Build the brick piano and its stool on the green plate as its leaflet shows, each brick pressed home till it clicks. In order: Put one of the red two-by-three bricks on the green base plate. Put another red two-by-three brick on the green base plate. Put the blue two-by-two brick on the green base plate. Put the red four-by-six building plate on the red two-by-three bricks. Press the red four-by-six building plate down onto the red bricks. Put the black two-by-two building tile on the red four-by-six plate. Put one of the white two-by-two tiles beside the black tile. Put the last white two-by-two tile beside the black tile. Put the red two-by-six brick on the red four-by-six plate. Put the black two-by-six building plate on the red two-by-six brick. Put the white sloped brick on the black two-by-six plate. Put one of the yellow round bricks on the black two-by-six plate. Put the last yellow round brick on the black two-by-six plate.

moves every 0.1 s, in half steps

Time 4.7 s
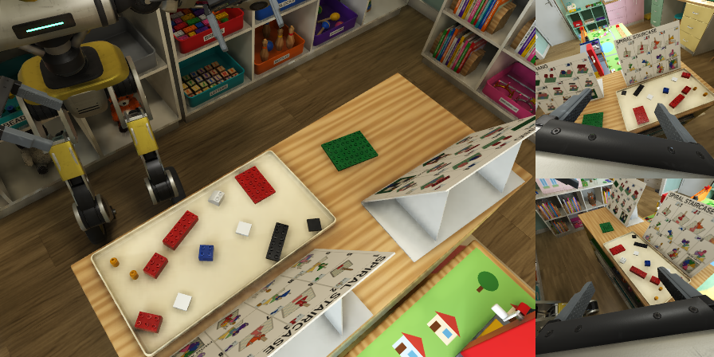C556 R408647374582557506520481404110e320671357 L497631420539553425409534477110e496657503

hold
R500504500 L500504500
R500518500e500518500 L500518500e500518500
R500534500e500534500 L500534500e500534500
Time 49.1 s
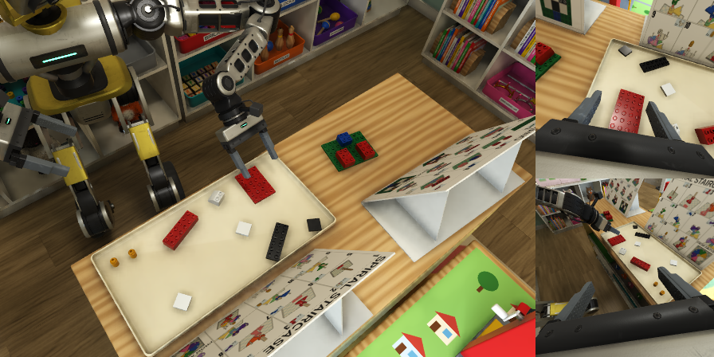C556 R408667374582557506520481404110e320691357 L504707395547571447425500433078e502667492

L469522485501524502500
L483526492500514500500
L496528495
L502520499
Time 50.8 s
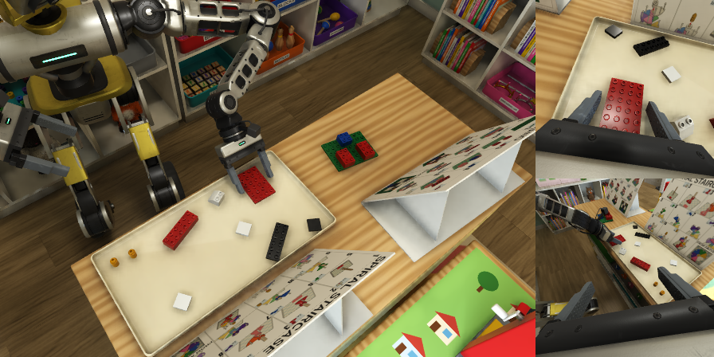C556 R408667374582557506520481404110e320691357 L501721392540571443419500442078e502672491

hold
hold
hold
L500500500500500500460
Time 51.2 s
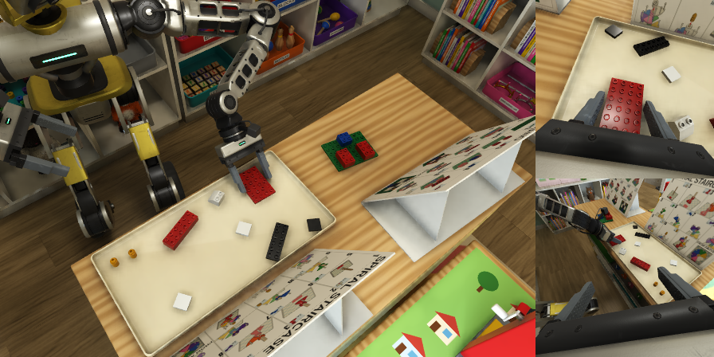C556 R408667374582557506520481404110e320691357 L501721392540571443419500442068e502672491

L500500500500500500460
L500500500500500500490
L500500500500500500490
L500500500500500500490
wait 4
L500490500
L500478500e502486499
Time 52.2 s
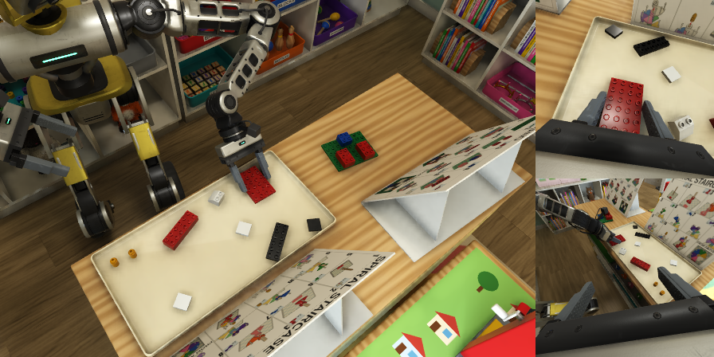C556 R408667374582557506520481404110e320691357 L501720392540571443419500442062e502671491

L500470500
L502466499500498500500
L508466503500488500500
L517466508500478500500
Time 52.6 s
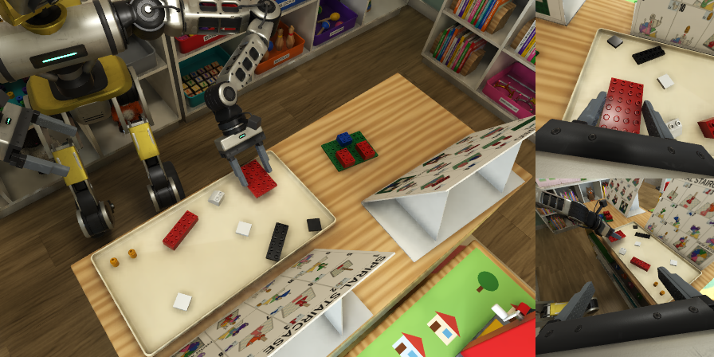C556 R408667374582557506520481404110e320691357 L502713392543571445421500439062e502669490

L532468512500472500500
L545468517500466500500
L553474520500464500500
L558480522500464500500
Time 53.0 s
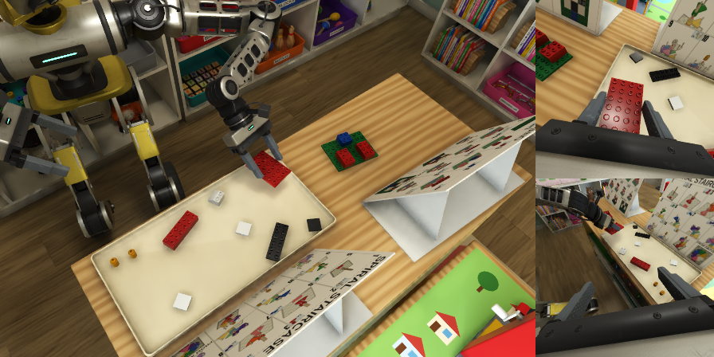C556 R408667374582557506520481404110e320691357 L511706395555572456438499421062e503669488

L559484524500466500500
L559486524500466500500
L559488524500464500500
L557490525499464498500
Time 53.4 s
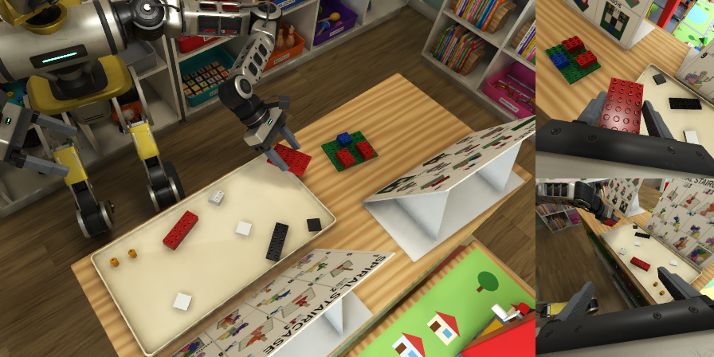C556 R408667374582557506520481404110e320691357 L522703400563572470458499409062e503669486

L557492525499466498500
L557494525500466500500
L559496524502464499500
L557496525502464499500
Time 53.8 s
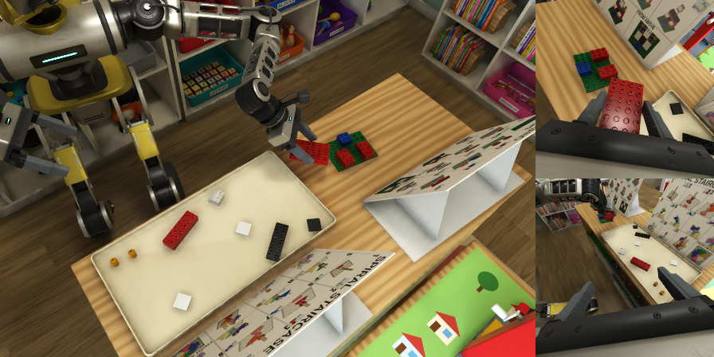C556 R408667374582557506520481404110e320691357 L537702406569572491488500401062e503670483

L557498525500466500500
L555500525500466500500
L555502525499464498500
L555504524499464498500e501500473
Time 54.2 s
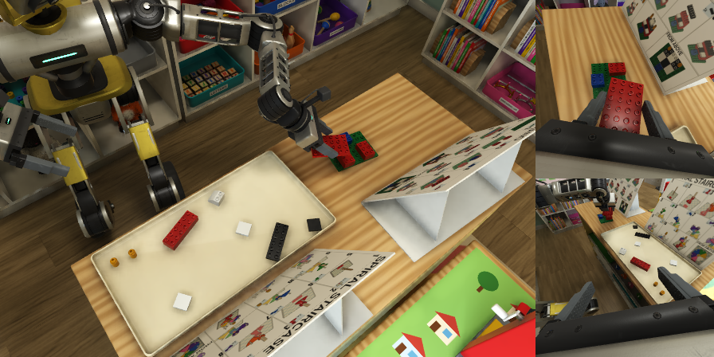C556 R408667374582557506520481404110e320691357 L549702412569572510515500401062e504672478

L552508523500466500500
L547512522500466500500
L534518517500470500500
L523522512501476497500
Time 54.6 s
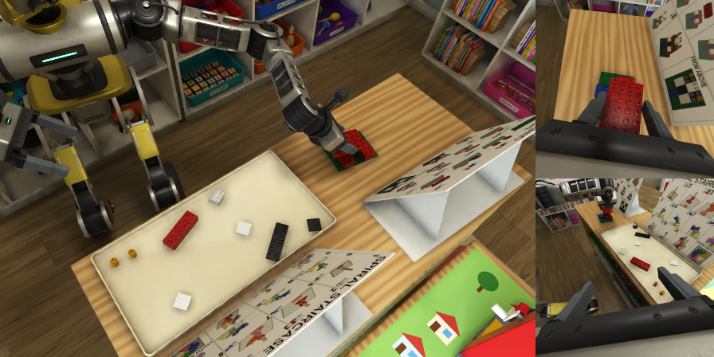C556 R408667374582557506520481404110e320691357 L559705417564572527540500408062e504673471

L511524506501486497500e500500485
L503526501500496500500e501496497
R500500500 L500518500
L500510500
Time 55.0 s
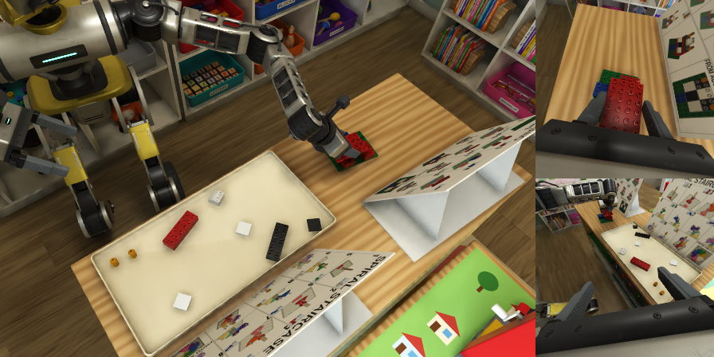C556 R408667374582557506520481404110e320691357 L561710417563571531545500411062e503673469

hold
hold
L500500500
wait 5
L514506507
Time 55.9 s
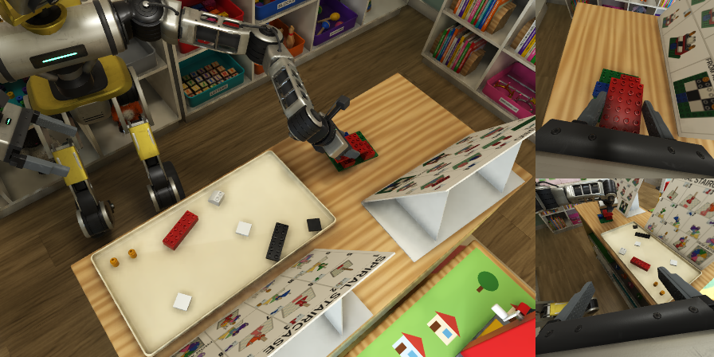C556 R408667374582557506520481404110e320691357 L561710417563571531545500411062e503673469

L528510514
L532512516
L528514514
L517514508
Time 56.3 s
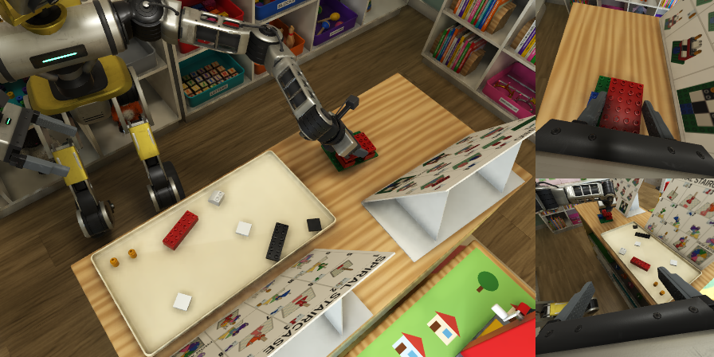C556 R408667374582557506520481404110e320691357 L568713421562572531545500411062e503673469

L505512502
L499508498
L499506498
L498504501
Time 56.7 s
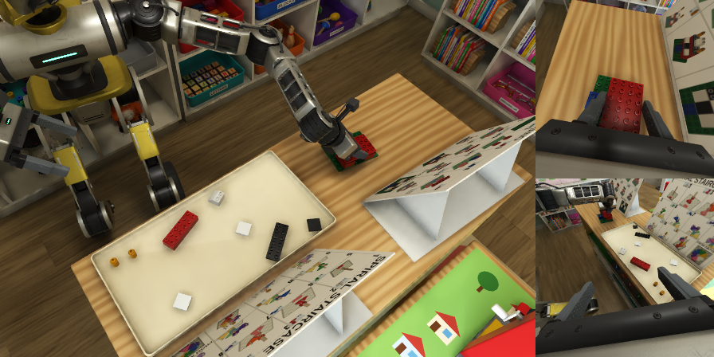C556 R408667374582557506520481404110e320691357 L568715421563571531545500411062e503674469

L498504501
hold
L499504498
L502504499
L502506499
L502508499
L500510500
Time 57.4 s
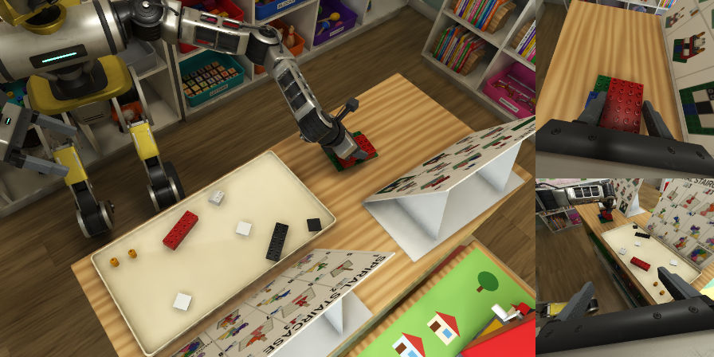C556 R408667374582557506520481404110e320691357 L568715421563571531545499411062e503674469

L500508500
L500504500
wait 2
L500504500500500500510
hold
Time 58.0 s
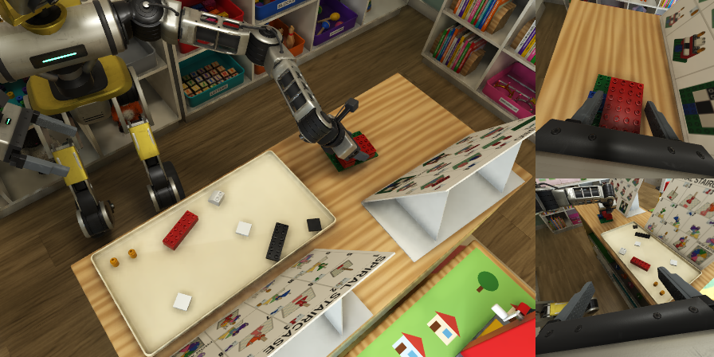C556 R408667374582557506520481404110e320691357 L568715421563571531545499411072e503674469

hold
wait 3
L500494500
L500488500
L500482500
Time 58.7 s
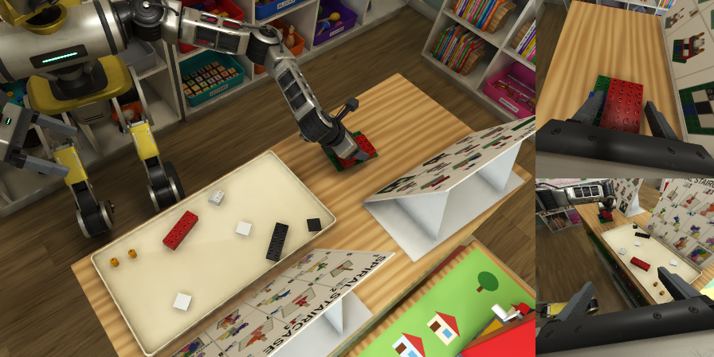C556 R408667374582557506520481404110e320691357 L568715421563571531545499411072e503674469

L500482500500502500469
L502488499500512500500
L503494497500522500500
L502498495500528500500
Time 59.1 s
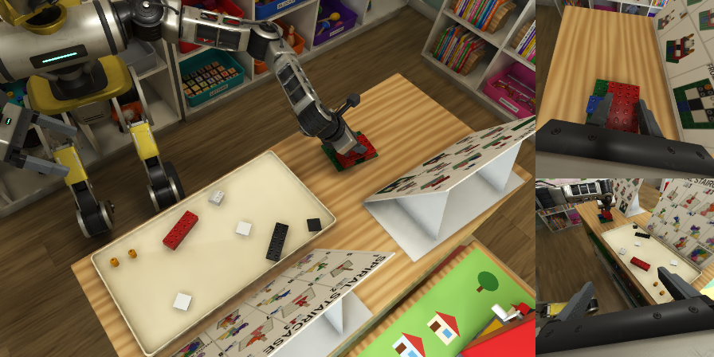C556 R408667374582557506520481404110e320691357 L568711420566571526537499407041e504673473

L502496495500534500500
L503496497500536500500
L503496497500536500500
L502498495500536500500
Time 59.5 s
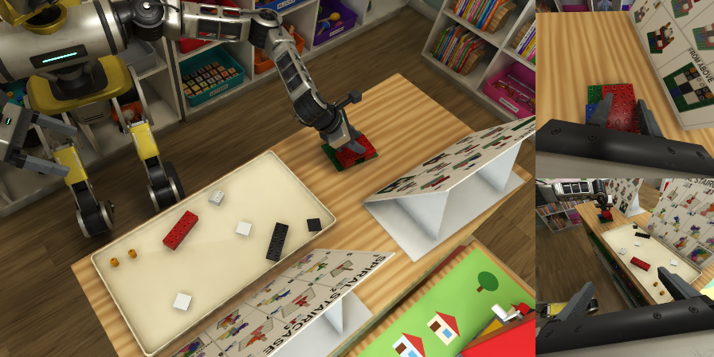C556 R408667374582557506520481404110e320691357 L568711419570571508511499401041e503670482

L503498497500536500500
L501498497500536500500
L501498497500536500500
L501498497500534500500
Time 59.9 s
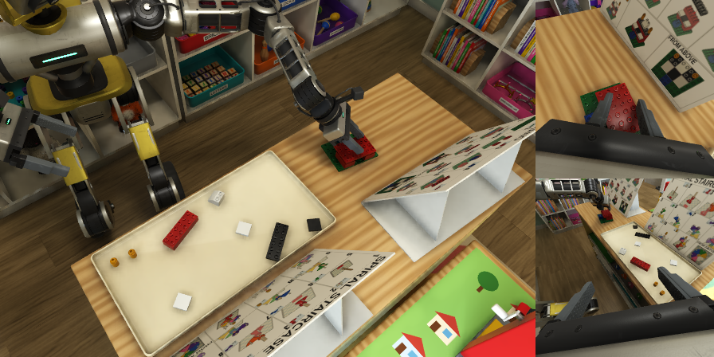C556 R408667374582557506520481404110e320691357 L569710419570571491487500401041e502666491

L501500497500534500500
L500502496501536502500
L501500497501536502500
L499500498500536500500
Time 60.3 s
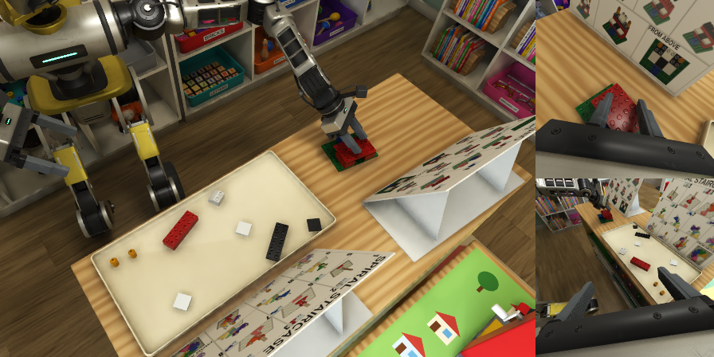C556 R408667374582557506520481404110e320691357 L569710418563571470458500409041e501663498

L499500498500536500500
L499500498500536500500
L499500498500536500500
L497500499500536500500
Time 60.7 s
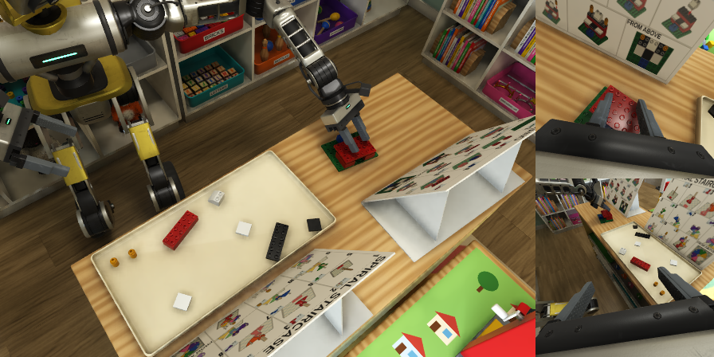C556 R408667374582557506520481404110e320691357 L569710417555571456437500422041e499660502

L497500499500536500500
L497502499500536500500
L497502499500534500500
L495502498500532500500
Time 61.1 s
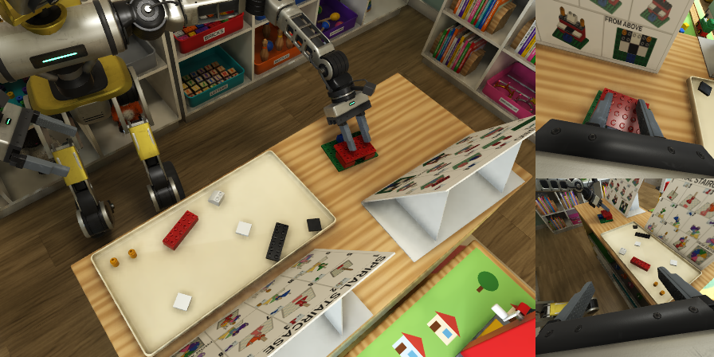C556 R408667374582557506520481404110e320691357 L568710417541571443419500442041e499660502

L495502498500526500500
L497502497500516500500
hold
hold
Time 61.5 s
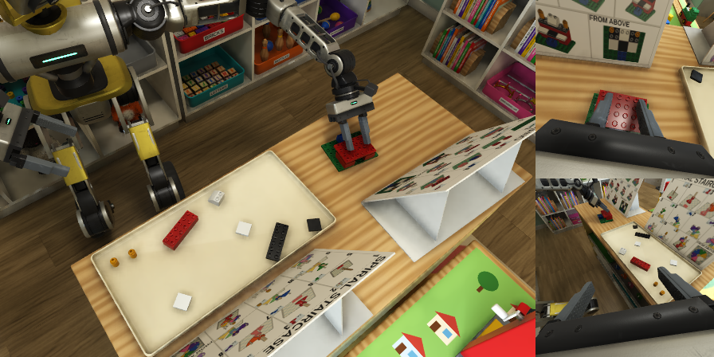C556 R408667374582557506520481404110e320691357 L568711417531571437410500455041e499660501

hold
L500506500499500498500
L502512499
L500516500
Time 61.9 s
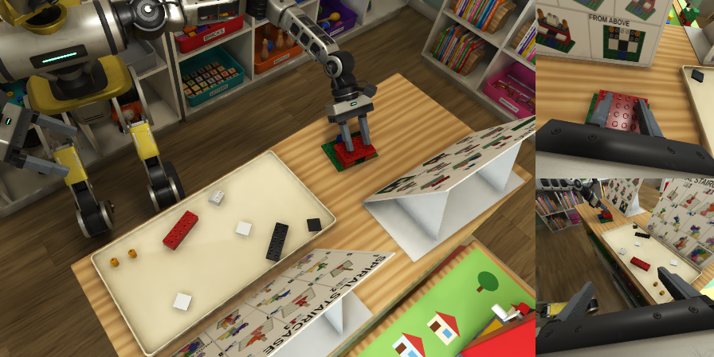C556 R408667374582557506520481404110e320691357 L568712417532571437410500456041e499661501

L499516498
L500516500503500497500
L498524501506500495500
L498528501506500495500
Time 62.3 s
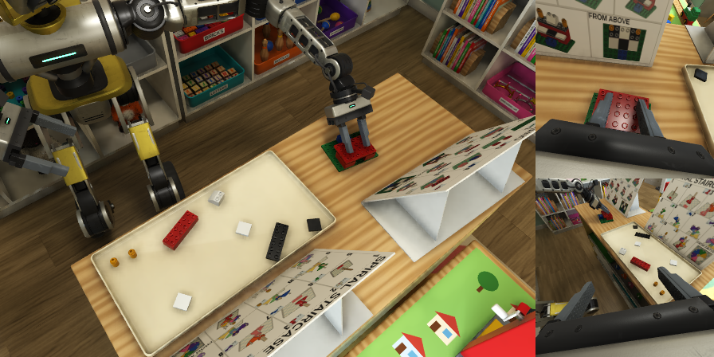C556 R408666374582557506520481404110e320691357 L568713417534570437411503455041e499661501

L499534503508502499500
L499536503507502506500
L499536503503502512500
L499536503502500514500
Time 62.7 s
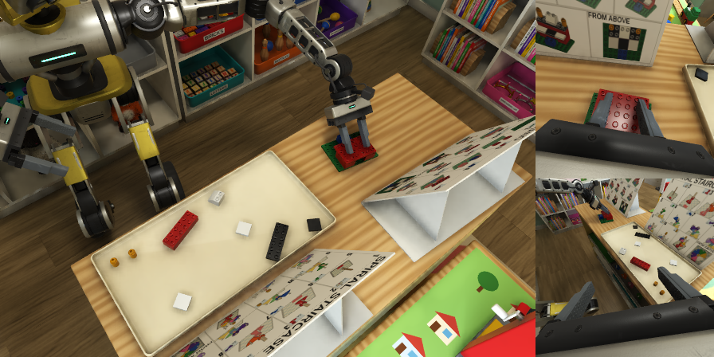C556 R408667374582557506520481404110e320691357 L568714417533570436410501455041e499661501

L499536503502500514500
hold
L498534501
L498534501507502501500
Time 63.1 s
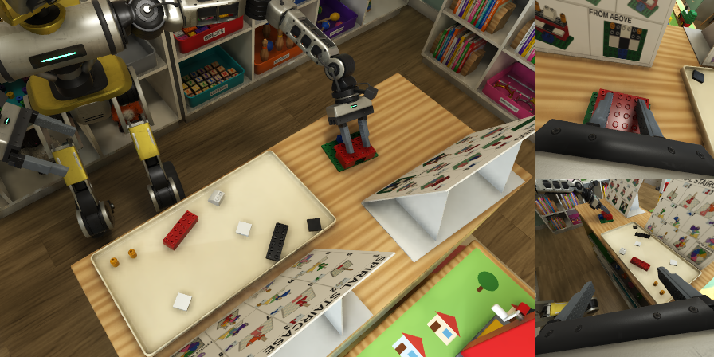C556 R408667374582557506520481404110e320691357 L568714417530570435411497455041e500662500

L498534501510502498500
L498534501511500495500
L498534501511500495500
L498534501508502503500
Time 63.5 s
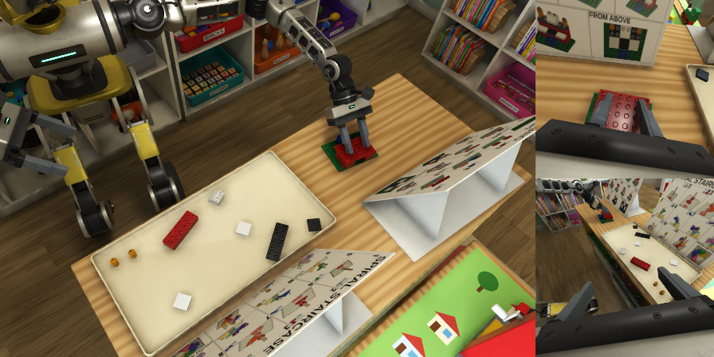C556 R408666374582557506520481404110e320691357 L568714417534570437411503455041e499661501

L498534501503502512500
L498522501503502507500
L498512501504502500500
L498506501
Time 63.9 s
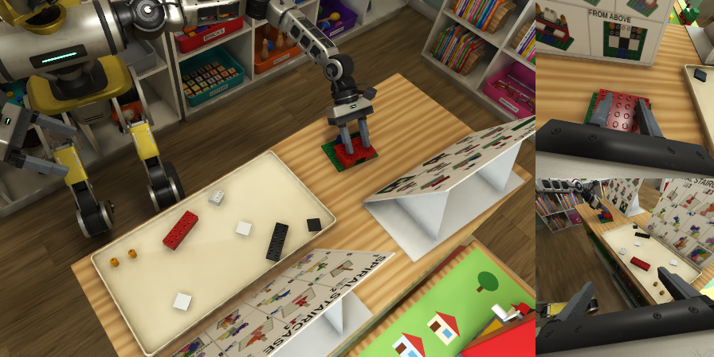C556 R408667374582557506520481404110e320691357 L568714417532570436410500456041e499661501

L498502501503500501500
hold
hold
L500490500
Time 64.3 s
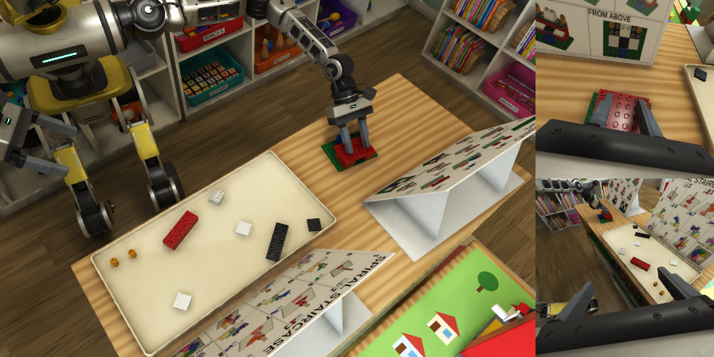C556 R408667374582557506520481404110e320691357 L568714417532571437410500455041e499661501

L497478499500502500504
L493470490499504498500
L486472480499508498500
L476476461500510500500
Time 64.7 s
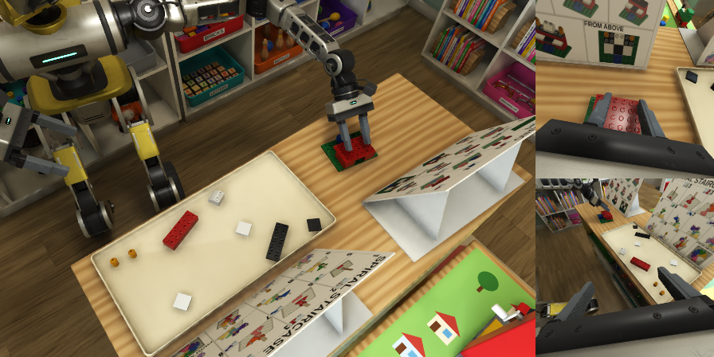C556 R408667374582557506520481404110e320691357 L566708414530570435409501459045e499661501

L464478444500512500500
L454482428498514501500
L448488420498514501500
L446494415499514498500e512514459
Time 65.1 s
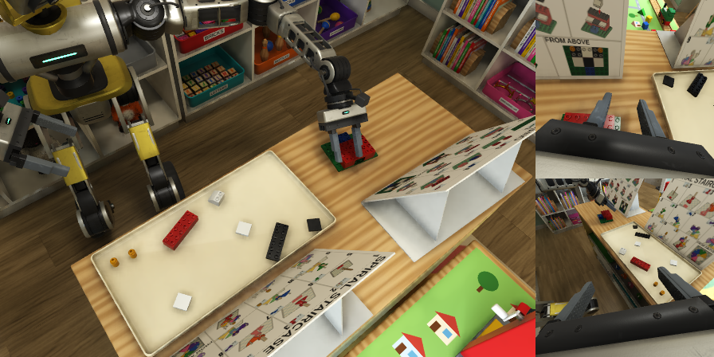C556 R408667374582557506520481404110e320691357 L557704400523570432405500468045e501664495

L444498415499514498500
L445500417498514501500
L446506419498512501500
L450510419497512499500
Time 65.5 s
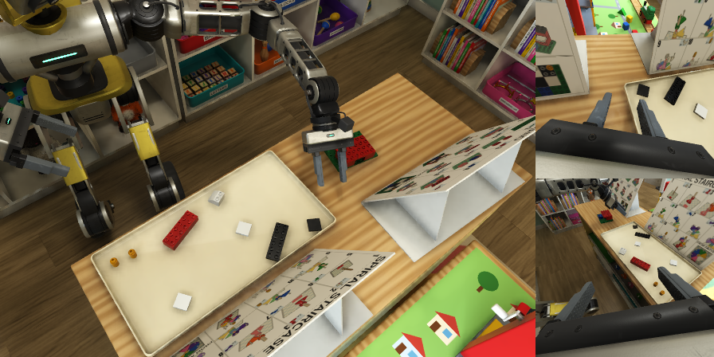C556 R408667374582557506520481404110e320691357 L545705381516569430403500478045e504668484

L453516425500514500500
L463524442500512500500
L474530461498510501500
L485532482
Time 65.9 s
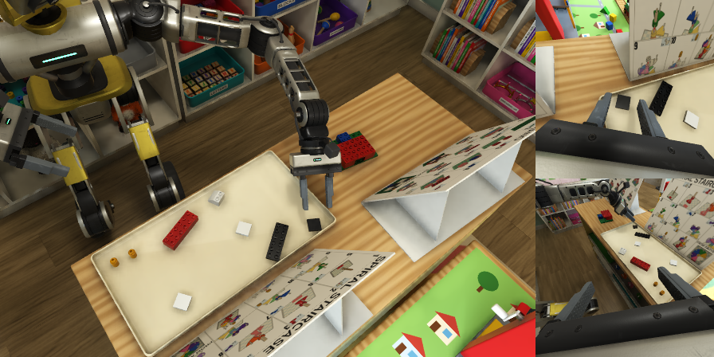C556 R408667374582557506520481404110e320691357 L536709368510569428401500487045e504672474

L495528494
L500520500
L500512500
L500504500
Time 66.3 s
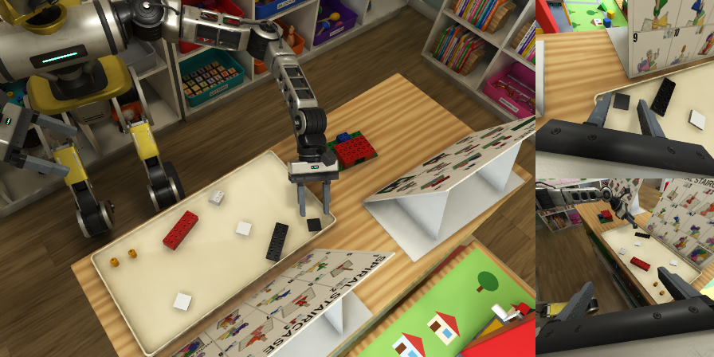C556 R408667374582557506520481404110e320691357 L536714367509569428401500487045e503674473

hold
hold
L504516494
L505530487
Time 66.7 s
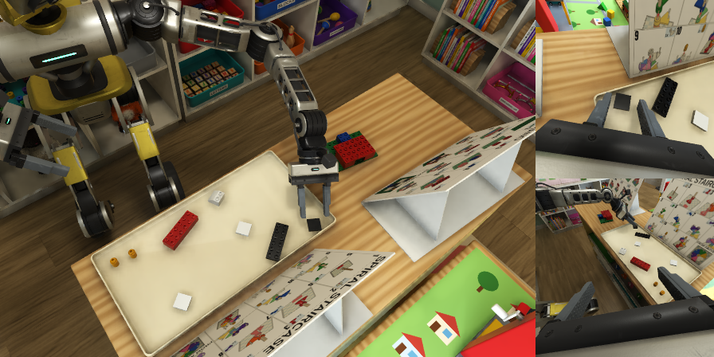C556 R408667374582557506520481404110e320691357 L536716366509569428401500487045e503674473

L504532489
L503524497501500497500
L500514500
L500504500500500500500
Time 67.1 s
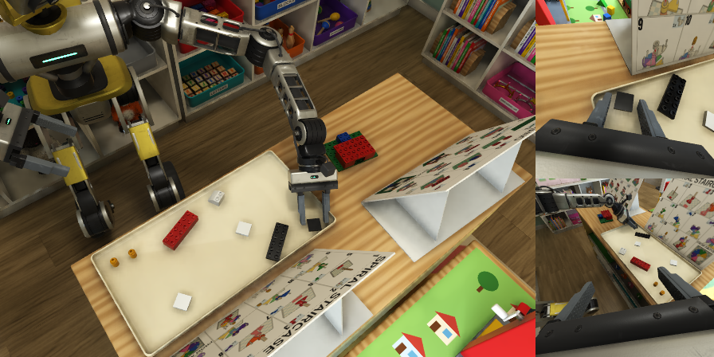C556 R408667374582557506520481404110e320691357 L536721365510569428401501487045e503676471

L500500500
L500500500500500500490
hold
hold
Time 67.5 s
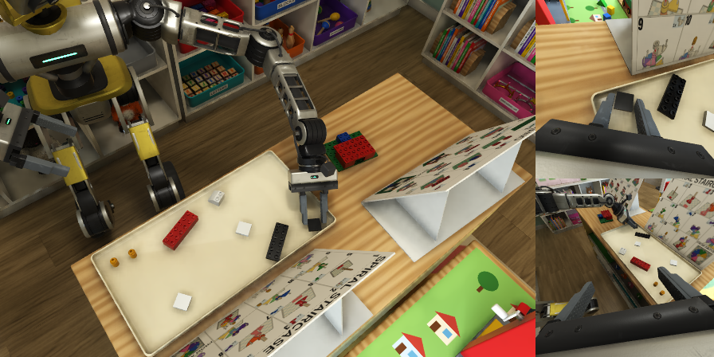C556 R408667374582557506520481404110e320691357 L536721365509569428401500487035e503676471

hold
L500500500500500500464
hold
hold
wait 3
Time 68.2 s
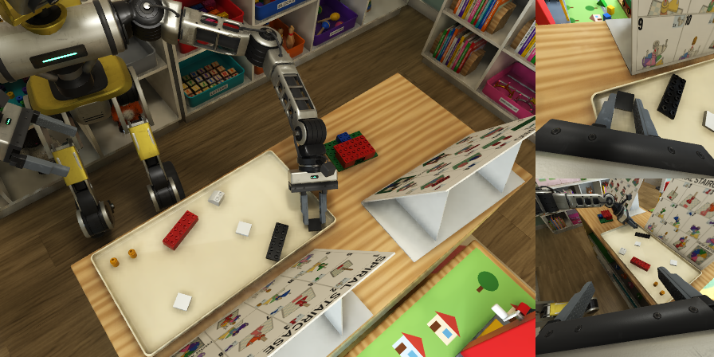C556 R408667374582557506520481404110e320691357 L536721365509569428401500487030e503676471

L500490500
L500478500
L500468500
L501466502500498500500
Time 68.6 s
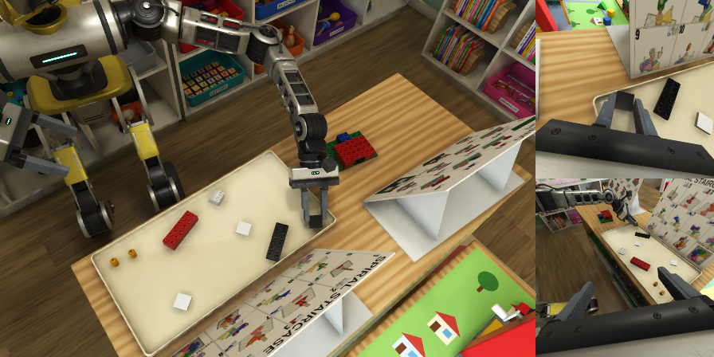C556 R408667374582557506520481404110e320691357 L536716365510569428401501487030e503675471

L503468503500488500500
L508472507500478500500
L512474517500470500500
L518474525498466501500
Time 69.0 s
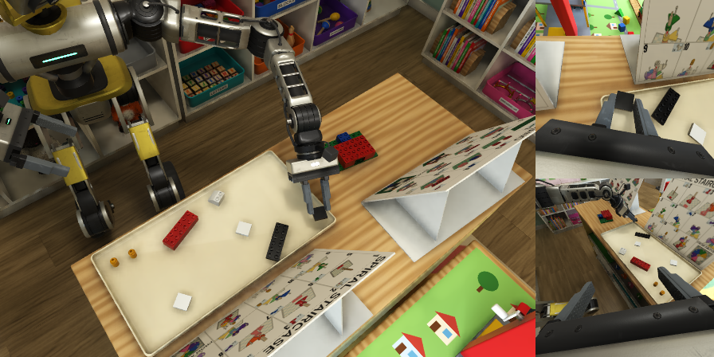C556 R408667374582557506520481404110e320691357 L538709368523569431405501469030e504672474

L521476532500464500500
L523480536500462500500
L522484538500462500500
L523486540501464502500
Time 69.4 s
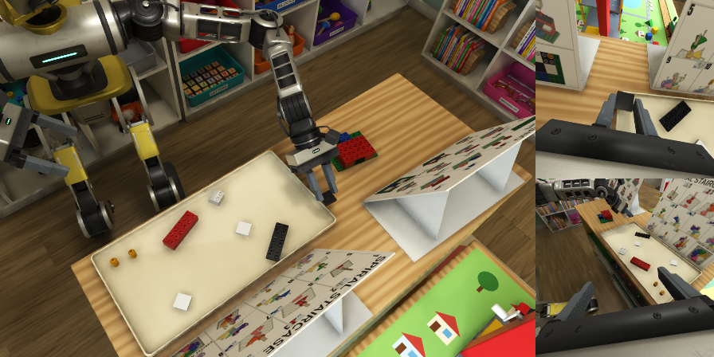C556 R408667374582557506520481404110e320691357 L543705376541569440417501444030e504669479

L523488540501464502500
L523490542500462500500
L523492542500462500500
L523492542500462500500
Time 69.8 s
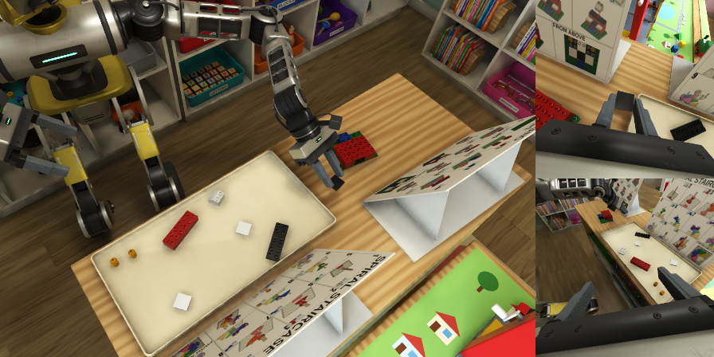C556 R408667374582557506520481404110e320691357 L549703385556569454436500423030e504668481

L522494543500462500500
L522494543500464500500
L522496543500464500500
L522496545500462500500
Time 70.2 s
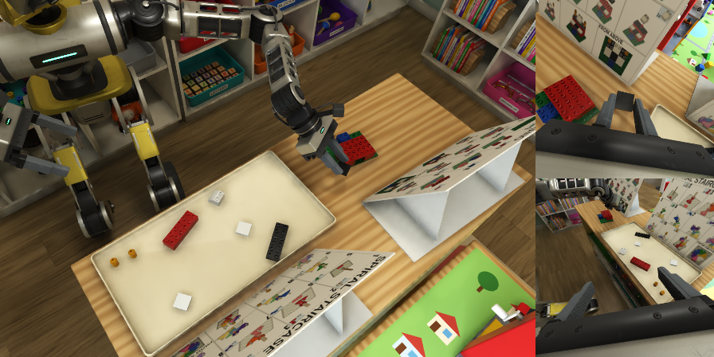C556 R408667374582557506520481404110e320691357 L553702395567569471461500408030e504668482

L521498546500462500500e501494497
L520498544500464500500
L520498544500464500500
L518500545501464502500
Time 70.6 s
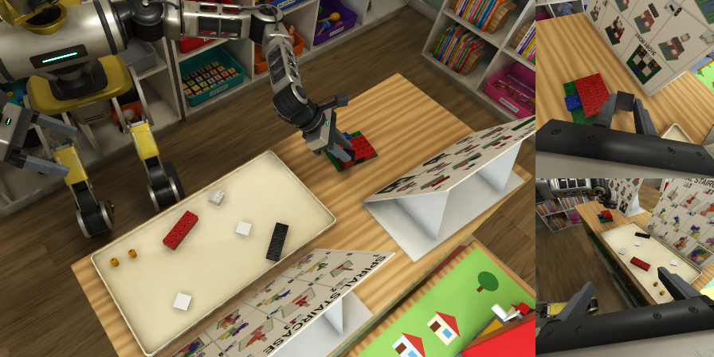C556 R408667374582557506520481404110e320691357 L558701405572569491488500401030e504667481

L518502545501462502500
L518504545500462500500
L518506545502464499500
L516506545502464499500
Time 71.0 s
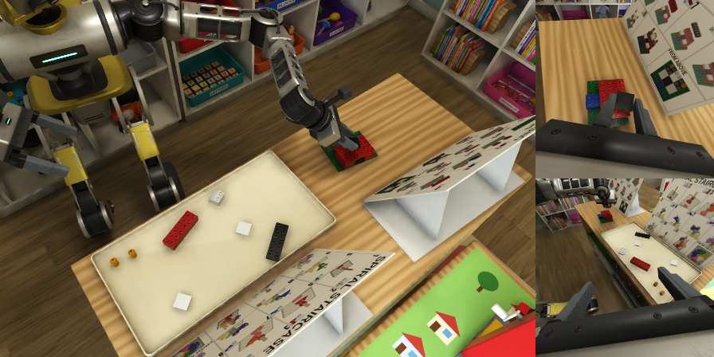C556 R408667374582557506520481404110e320691357 L562702415571569512517500401030e504668479

L514510542500462500500
L513514538500464500500
L509516529500468500500
L504518518500474500500
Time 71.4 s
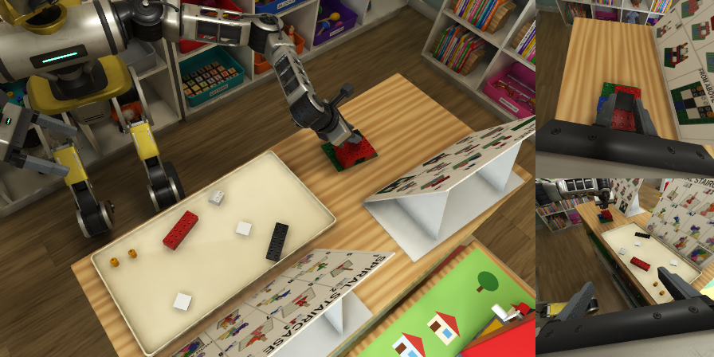C556 R408667374582557506520481404110e320691357 L564705423566569530542500409030e504670475

L502522510500486500500
L502526504
L500520500
L499512498500500500500
